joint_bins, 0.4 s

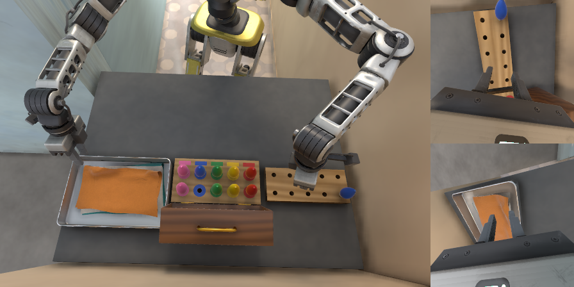R joints 69 20 -50 49 -126 80 -91, 660 -216 889, 31 10 -95, -89 -31 -32, 28. L joints 94 57 -98 82 -103 94 -65, 497 423 938, 0 31 -95, 100 0 0, 41. Torso joints 390. Base. Camera 730 227 1561, -35 -11 -93, -35 94 2

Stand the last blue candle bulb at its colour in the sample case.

128 128 128 128 128 128 128 66 126 146 129 102 125 123 106 96 128 128 128 128
